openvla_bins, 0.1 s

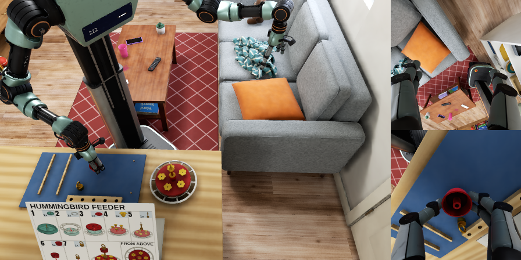R -431 150 1197, 3 59 81, 68 58 -45, 43, tips 0 -30 145, 12 30 146, -12 30 146. L 350 -330 1272, 3 59 80, -67 61 -42, 126, tips 0 75 145, 12 -74 147, -12 -74 147. Base. Camera 1111, -3 -60 -80

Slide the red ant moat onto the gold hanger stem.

144 125 119 127 124 124 56 128 127 129 128 129 128 128 129 128 128 128 128 128 128 128 255 128 128 128 128 128 128 128 128 128 128 128 128
